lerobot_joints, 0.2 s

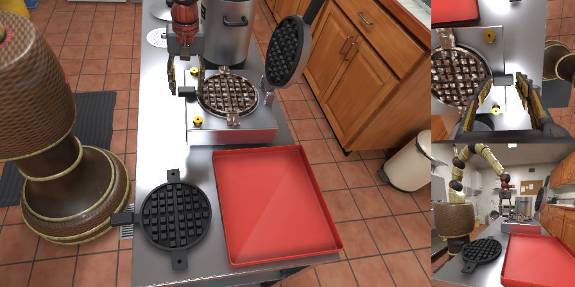R joints 28 21 33 87 1 39 -102, 546 -273 930, 1 1 -100, -95 30 0, 63. Torso joints 261. Camera 361 -826 1445, 29 51 -81, 92 -39 8
{"j1.pos": 28.3, "j2.pos": 20.6, "j3.pos": 32.5, "j4.pos": 87.3, "j5.pos": 0.9, "j6.pos": 39.2, "j7.pos": -101.5, "grip.pos": 47, "t1.pos": 260.5}

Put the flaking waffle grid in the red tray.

{"j1.pos": 28.3, "j2.pos": 21.0, "j3.pos": 32.7, "j4.pos": 87.2, "j5.pos": 0.9, "j6.pos": 38.7, "j7.pos": -101.6, "grip.pos": 28, "t1.pos": 260.5}
